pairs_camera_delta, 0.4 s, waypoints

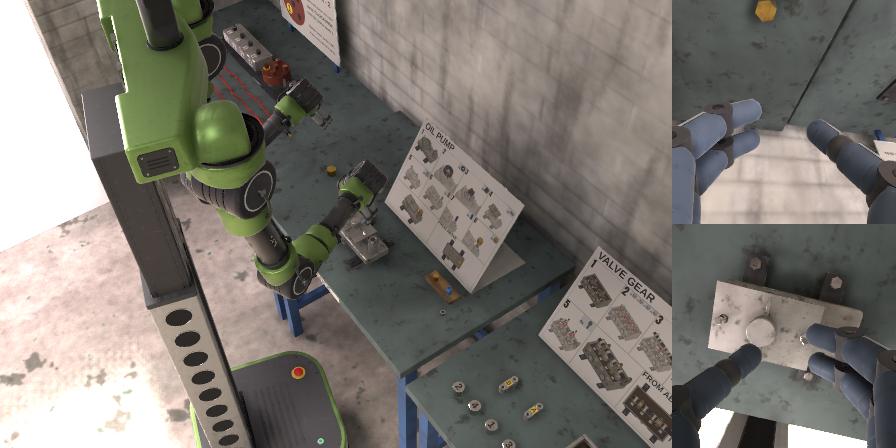R 66 -28 2081, 18 53 83, 77 45 -45, 32, tips 0 -25 145, 12 24 146, -12 24 147. L -53 -315 2209, 35 29 89, -70 -56 45, 32, tips 0 25 145, 12 -24 147, -12 -24 147. Base. Camera 2517, -8 -66 -75

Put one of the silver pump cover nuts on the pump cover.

R: position x=+83 y=+73 z=-126 rotation rx=+11.0 ry=+19.2 rz=-0.1 grip=+1 thumb thumb_x=+0 thumb_y=+0 thumb_z=+0 index index_x=+0 index_y=+0 index_z=+0 middle middle_x=+0 middle_y=+0 middle_z=-1 | L: position x=+0 y=+0 z=-1 rotation rx=+0.1 ry=+0.0 rz=+0.0 grip=+1 thumb thumb_x=+0 thumb_y=+0 thumb_z=+0 index index_x=+0 index_y=+1 index_z=+0 middle middle_x=+0 middle_y=+0 middle_z=+0 | base forward=+0 left=+0 turn_left=+0.0
